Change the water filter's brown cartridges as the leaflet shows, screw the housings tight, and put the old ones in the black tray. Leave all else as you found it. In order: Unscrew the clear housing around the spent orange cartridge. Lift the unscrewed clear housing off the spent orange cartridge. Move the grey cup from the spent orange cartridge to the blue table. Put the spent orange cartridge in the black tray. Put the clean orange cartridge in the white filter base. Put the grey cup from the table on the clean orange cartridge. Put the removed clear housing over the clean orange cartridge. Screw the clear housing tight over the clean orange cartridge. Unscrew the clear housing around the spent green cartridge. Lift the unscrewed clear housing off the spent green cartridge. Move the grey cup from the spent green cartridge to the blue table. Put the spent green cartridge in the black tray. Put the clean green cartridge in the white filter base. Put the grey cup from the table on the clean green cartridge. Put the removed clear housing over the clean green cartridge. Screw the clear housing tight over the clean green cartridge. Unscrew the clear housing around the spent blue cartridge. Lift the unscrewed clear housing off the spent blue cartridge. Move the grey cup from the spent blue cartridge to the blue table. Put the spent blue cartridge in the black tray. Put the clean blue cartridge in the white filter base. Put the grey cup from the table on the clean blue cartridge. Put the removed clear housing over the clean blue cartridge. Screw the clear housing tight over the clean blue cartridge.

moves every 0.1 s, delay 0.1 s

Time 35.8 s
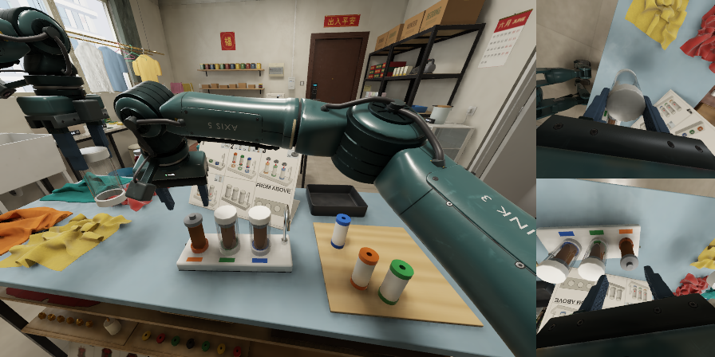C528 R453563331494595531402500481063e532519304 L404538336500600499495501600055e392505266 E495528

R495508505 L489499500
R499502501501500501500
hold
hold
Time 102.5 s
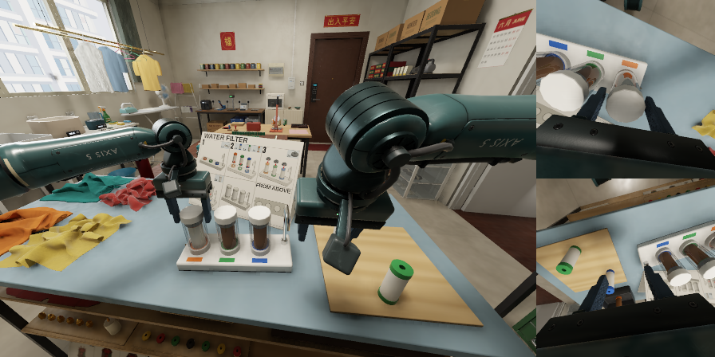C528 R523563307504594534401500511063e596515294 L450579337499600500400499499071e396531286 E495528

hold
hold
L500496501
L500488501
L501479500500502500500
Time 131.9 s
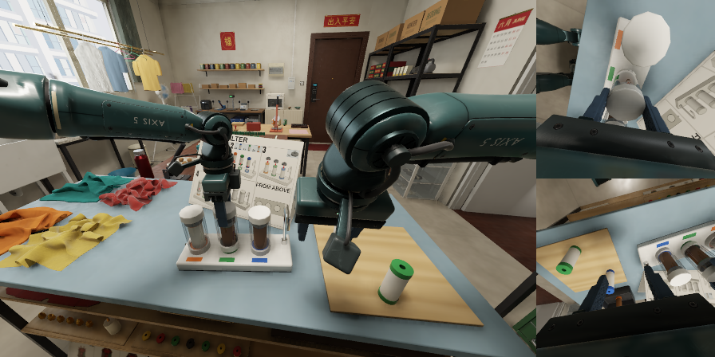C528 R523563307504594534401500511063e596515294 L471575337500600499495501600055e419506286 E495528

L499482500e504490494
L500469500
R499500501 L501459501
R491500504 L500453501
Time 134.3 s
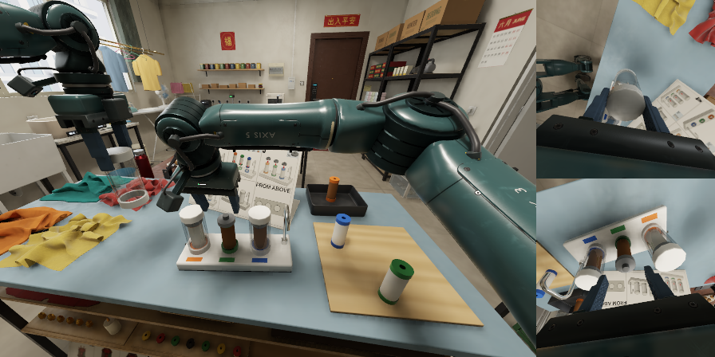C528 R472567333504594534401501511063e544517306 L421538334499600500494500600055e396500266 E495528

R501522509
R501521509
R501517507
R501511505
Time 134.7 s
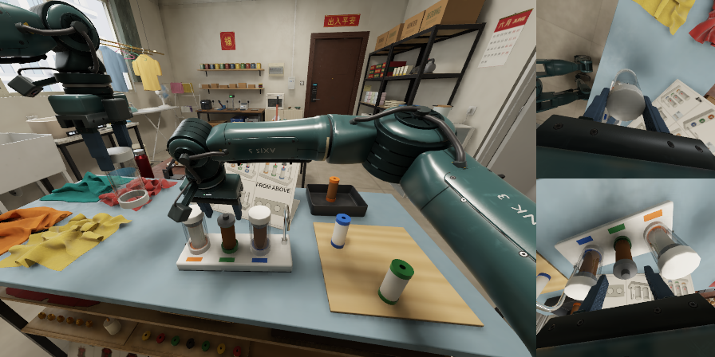C528 R472576337505594534401501511063e544522308 L421538334499600500494500600055e396500266 E495528

R500505503
R500502501
hold
R500500499500500500460
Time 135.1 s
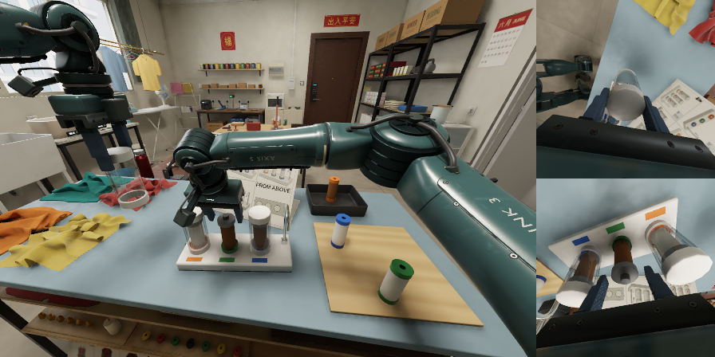C528 R472579338504594534401501511063e544523309 L421538334499600500494500600055e396500266 E495528

R500500500500500500460
R500499500500500500460
R500499500500500500460
R500500500500500500460
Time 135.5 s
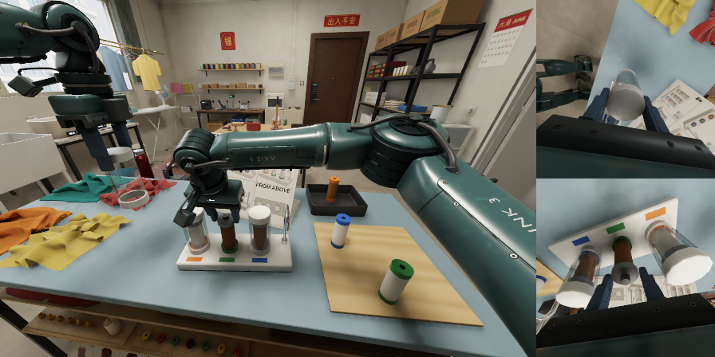C528 R472579338505594534401501511045e544523309 L421538334499600500494500600055e396500266 E495528

R500500500500500500490
R500500500500500500490
R500500500500500500490
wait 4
R500493499
R500485497
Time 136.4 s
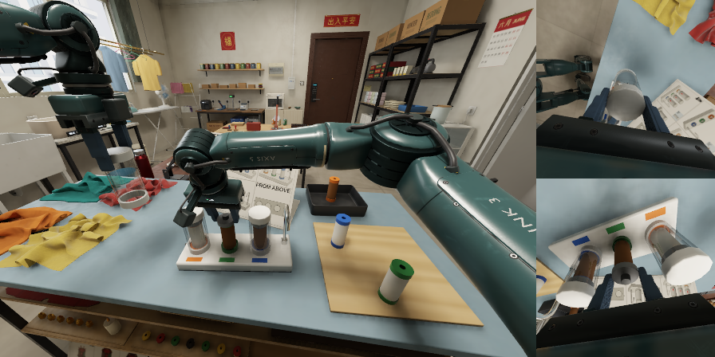C528 R472578338505594534401501511044e544523309 L421538334499600500494500600055e396500266 E495528

R499482487
R498485474
R496492464
R496502461
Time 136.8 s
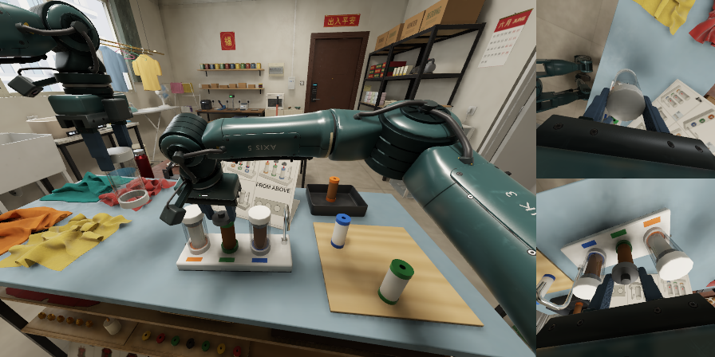C528 R472572330504594535401500511044e544519307 L421538334499600500494500600055e396500266 E495528

R496520466 L500500500
R497536472e493508502
R498546479
R499548484
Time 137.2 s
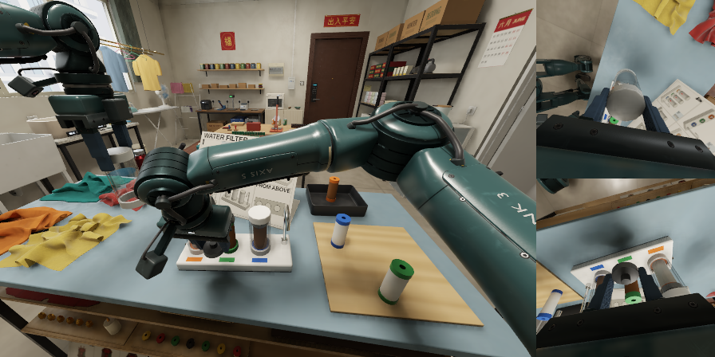C528 R470582316505594535401501511044e541520307 L421538334499600500494500600055e396500266 E495528

R499547488
R499543491
R499533495
R500523499
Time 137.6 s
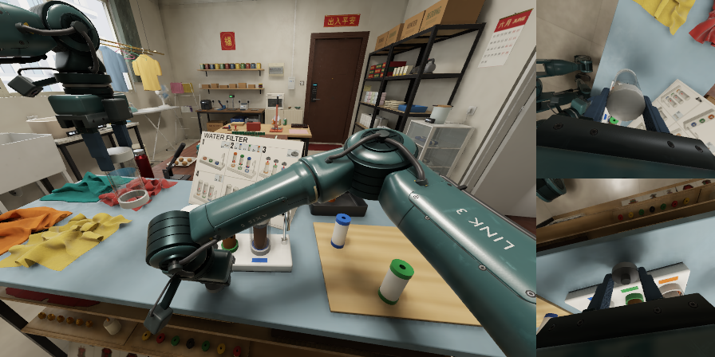C528 R470602312505594535401501511044e537528309 L421538334499600500494500600055e396500266 E495528

R500516500
R500511500
R500507500
R500505500
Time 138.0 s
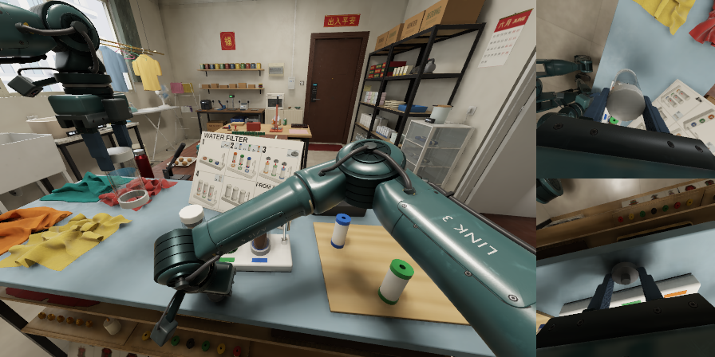C528 R470609312505594535401501511044e536533310 L421538334499600500494500600055e396500266 E495528

hold
hold
R500502500500500500519
hold
hold
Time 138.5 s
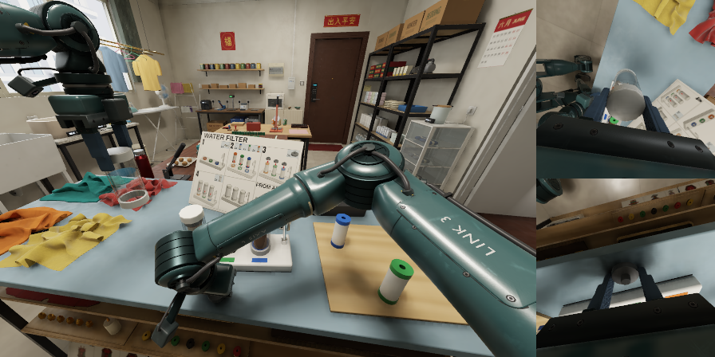C528 R470609312504594535401501511044e536533310 L421538334499600500494500600055e396500266 E495528

R500500500
hold
hold
R500495500
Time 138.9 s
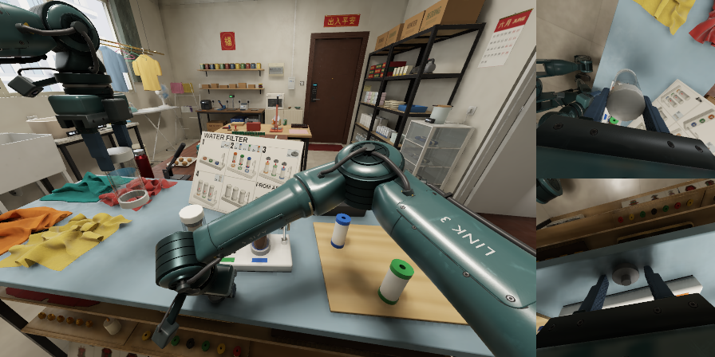C528 R470610312504594535401501511063e536533310 L421538334499600500494500600055e396500266 E495528

R500487501
R500476504
R501466510
R502459516
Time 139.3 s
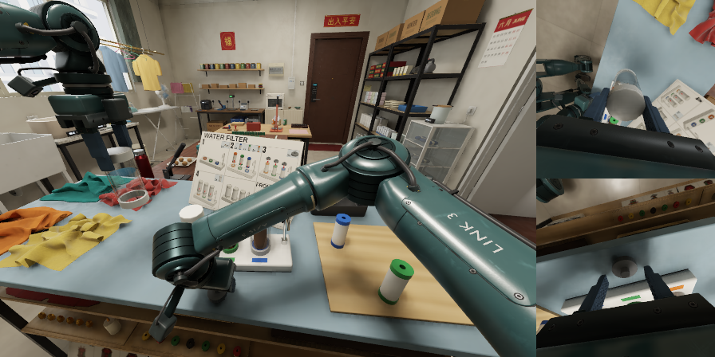C528 R470602313504594535401501511063e538528309 L421538334499600500494500600055e396500266 E495528

R502458520
R502458521
R503459522
R503462523
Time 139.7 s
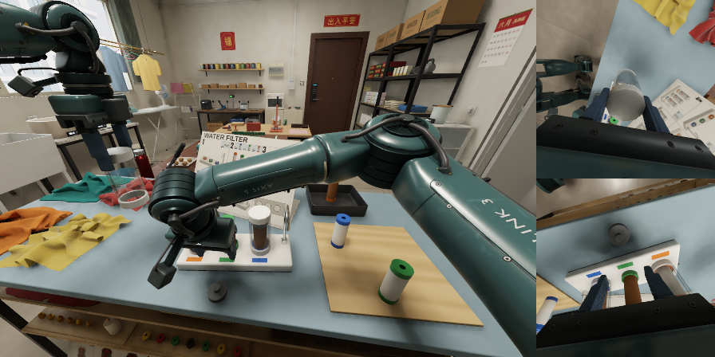C528 R471585320504594535401501511063e542523308 L421538334499600500494500600055e396500266 E495528

R503468524
R502479522
R501493519
R501501512
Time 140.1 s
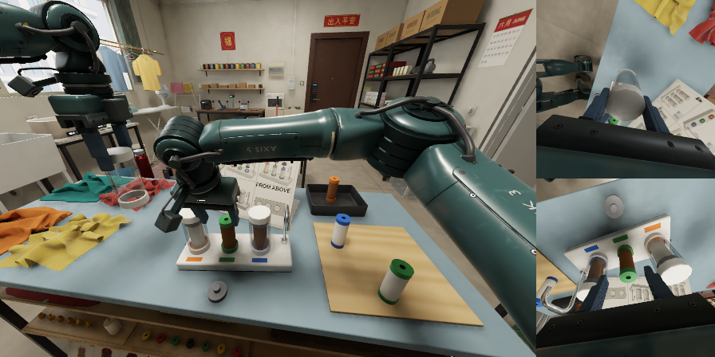C528 R472572330504594534401501511063e544518307 L421538334499600500494500600055e396500266 E495528

R501503505
hold
R500500500
hold
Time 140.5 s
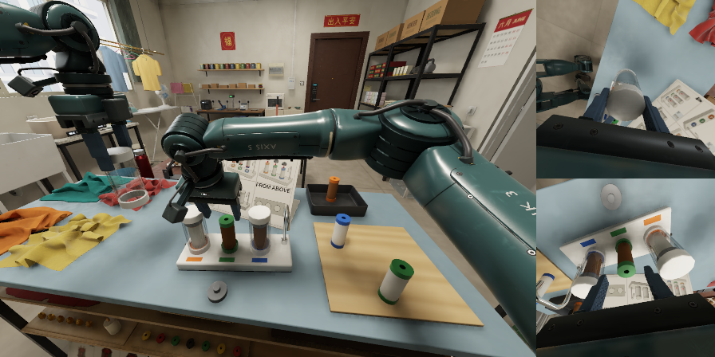C528 R472572333504594534401501511063e544519307 L421538334499600500494500600055e396500266 E495528

R500505502
R500514506
R501520509
R501522510
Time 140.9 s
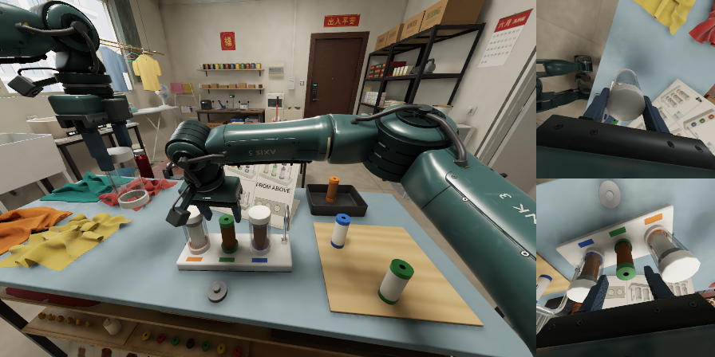C528 R472576335505594535401501511063e544521308 L421538334499600500494500600055e396500266 E495528

R501519509
R501514506
R501508504
hold
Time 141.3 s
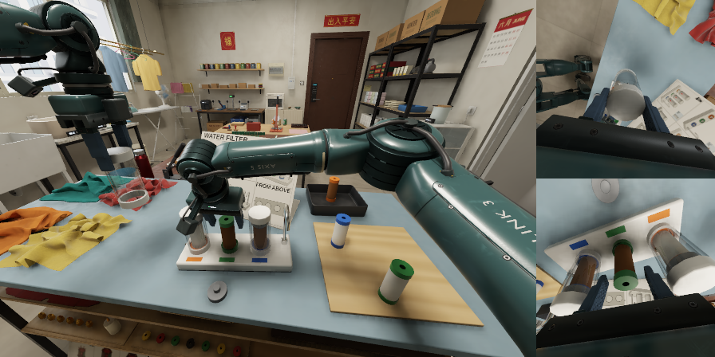C528 R473584339505594534401501511063e544525309 L421538334499600500494500600055e396500266 E495528

R500501500
R500500499500500500460
R500500499500500500460
R500500500500500500460
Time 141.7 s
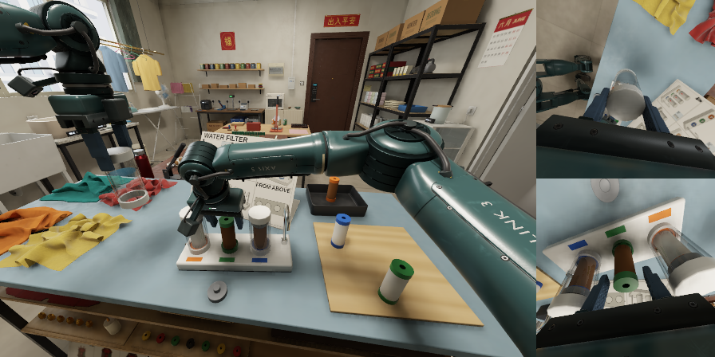C528 R473584339504594535401501511054e544526309 L421538334499600500494500600055e396500266 E495528

R500500500500500500460
R500500500500500500460
hold
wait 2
R500491500
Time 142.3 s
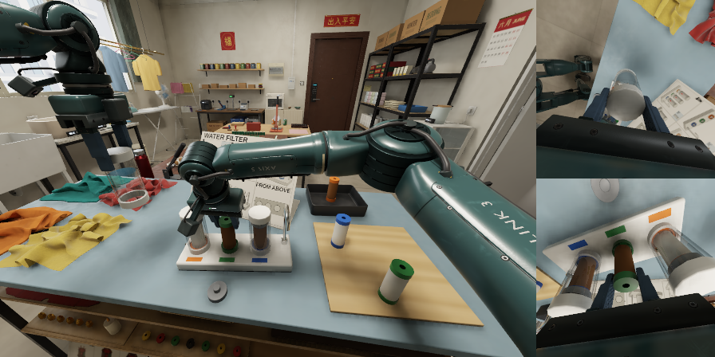C528 R473584339504594535401501511037e544526309 L421538334499600500494500600055e396500266 E495528

R500480500
R500465500
R500455500
R501450501
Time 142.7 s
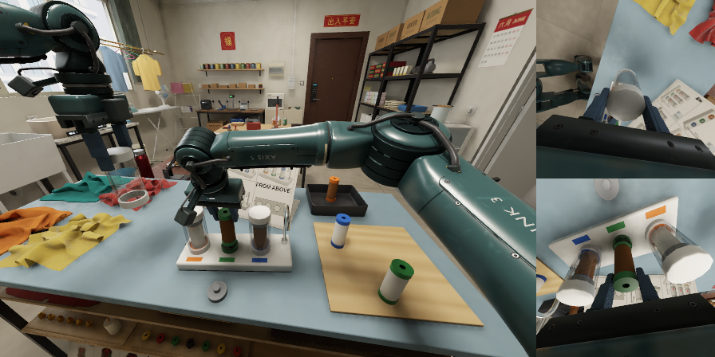C528 R473576339504594534401501511037e544522308 L421538334499600500494500600055e396500266 E495528

R504451502
R511456506
R519464510
R530475515
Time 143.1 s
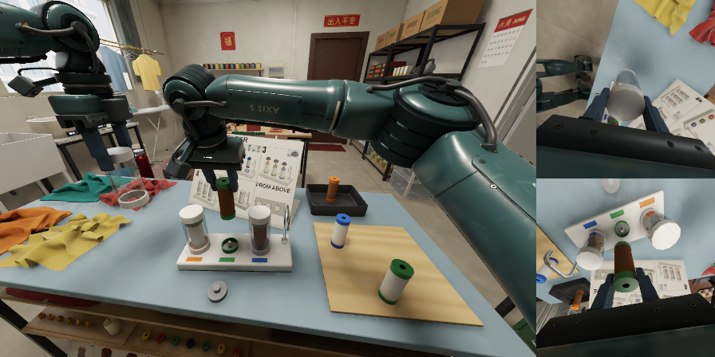C528 R475554340504594534401501511037e545513305 L421538334499600500494500600055e396500266 E495528

R539484518e532494499
R546492522e537498500
R548497523e538503500
R549500524e538507499
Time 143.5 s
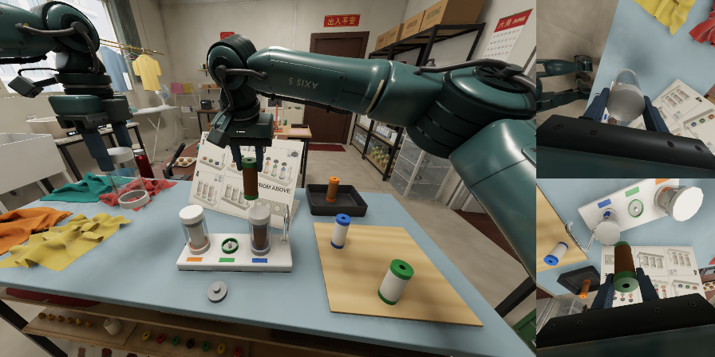C528 R491547348504594535401500511037e558511304 L421538334499600500494500600055e396500266 E495528

R549501523e535507497
R550500524
R549499524
R549499523
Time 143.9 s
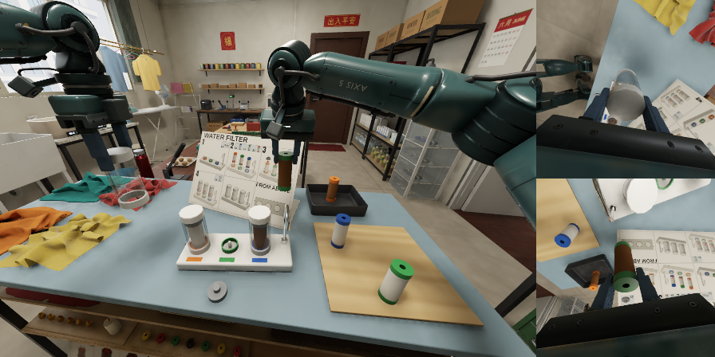C528 R513547358504594534401500511037e574514303 L421538334499600500494500600055e396500266 E495528

R549499523
R549500523
R548500523
R549500524
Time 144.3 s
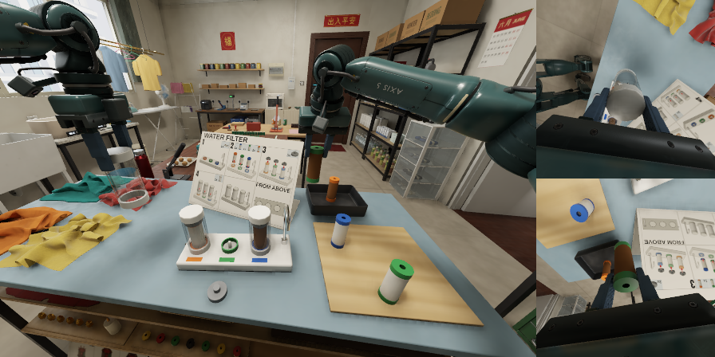C528 R535546368504594534401500511037e585517301 L421538334499600500494500600055e396500266 E495528

R549500523
R548500523501500500500
R548501523
R543507520
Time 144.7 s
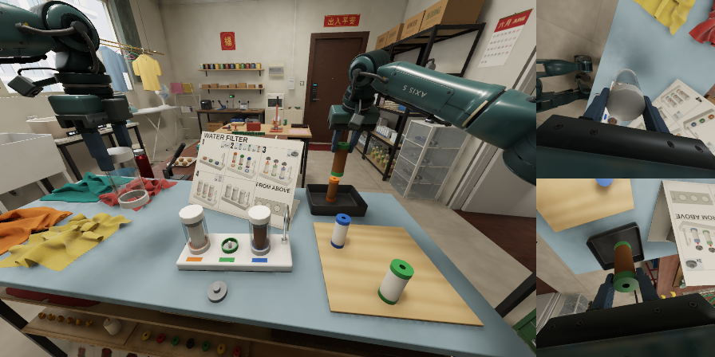C528 R557547379504594534401500511037e590521300 L421538334499600500494500600055e396500266 E495528

R538515518
R529525514
R520533510
R511531505
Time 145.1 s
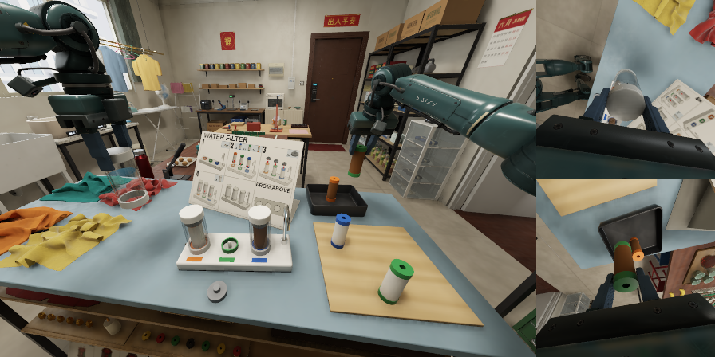C528 R573553387504594534401500511037e593525300 L421538334499600500494500600055e396500266 E495528

R504524502
R501512500e504502498
hold
hold
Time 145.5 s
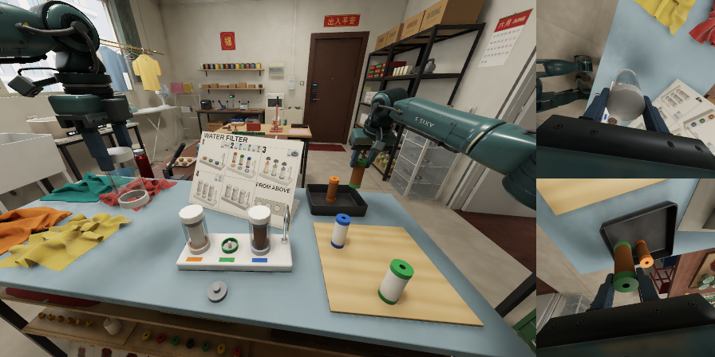C528 R576564388504594535401500511037e596529300 L421538334499600500494500600055e396500266 E495528

hold
R499509500
R499519500
R501532500
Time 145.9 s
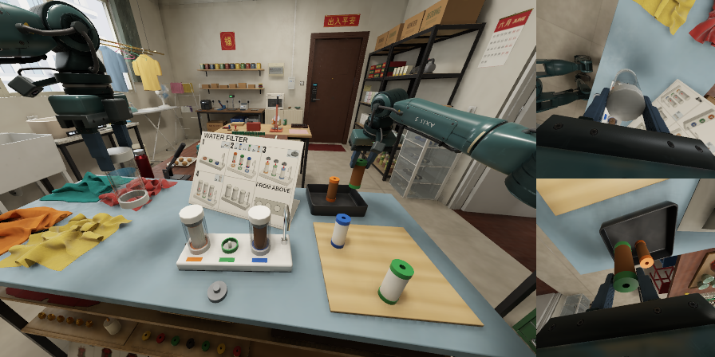C528 R576565388504594535401500511037e596530300 L421538334499600500494500600055e396500266 E495528

R501539500
R500538499
R500532499
R500523500
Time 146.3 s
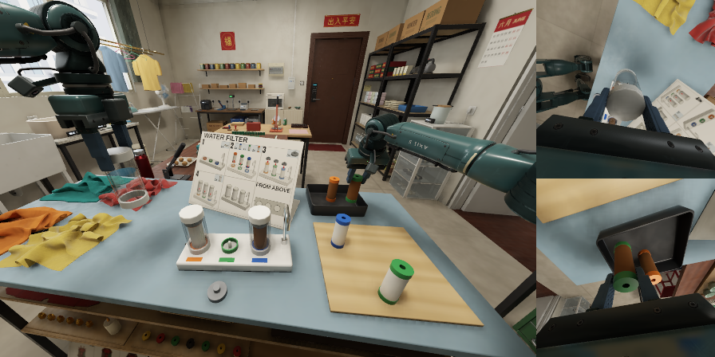C528 R576583388504594534401500511037e600538299 L421538334499600500494500600055e396500266 E495528

R500516500
R500511500
R500508500
R500506499
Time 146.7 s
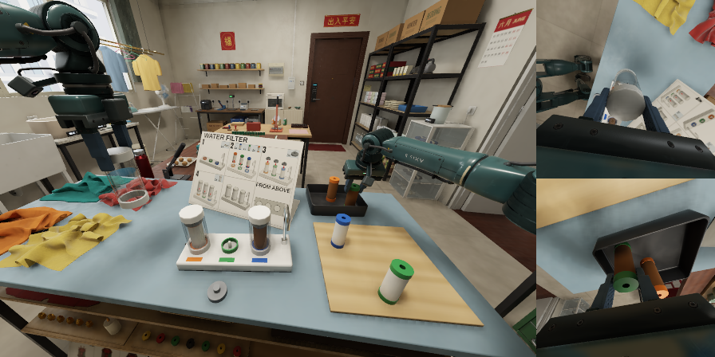C528 R576589388504594535401500511037e600540299 L421538334499600500494500600055e396500266 E495528

R500504499
R500502500
hold
hold
R500502500500500500526
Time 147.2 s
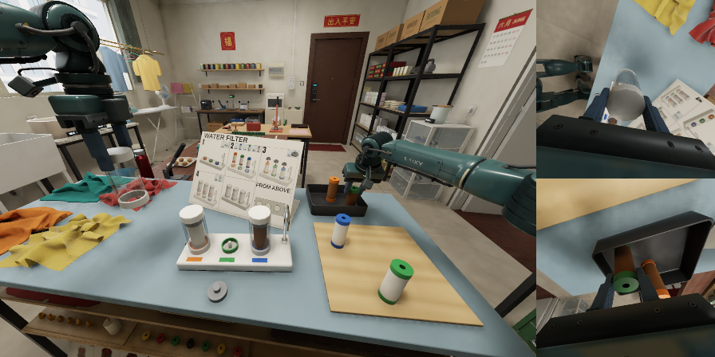C528 R576591388504594535401500511037e600540299 L421538334499600500494500600055e396500266 E495528

hold
hold
hold
hold
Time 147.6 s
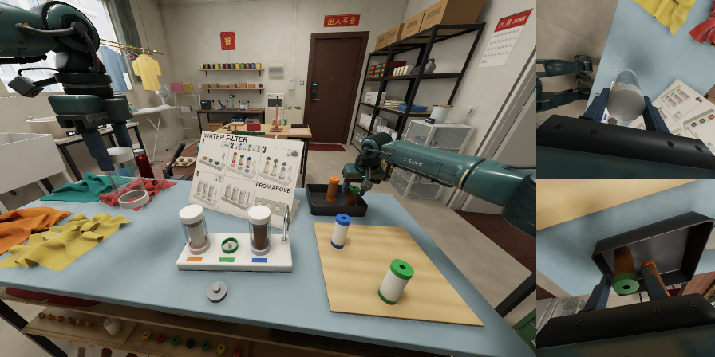C528 R576591388504594534401500511057e600540299 L421538334499600500494500600055e396500266 E495528

hold
R500494500
R500485500
R499478496500502500500
